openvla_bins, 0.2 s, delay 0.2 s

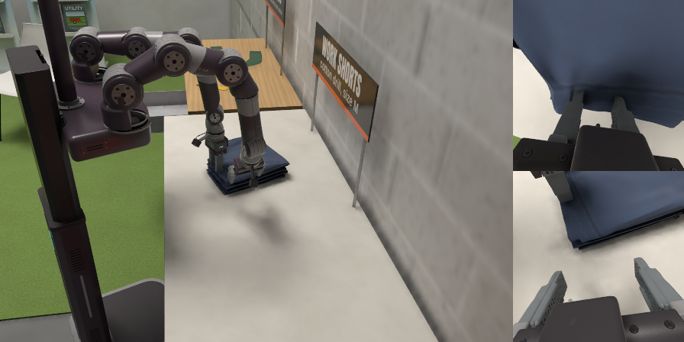R -42 15 1687, -15 41 90, 93 -25 27, 94. L -157 -23 1858, -2 84 55, 50 48 -72, 40. Base. Camera 1857, 2 -84 -54

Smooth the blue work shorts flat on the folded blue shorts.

128 128 128 128 128 128 255 127 127 129 127 127 127 120 128 128 128
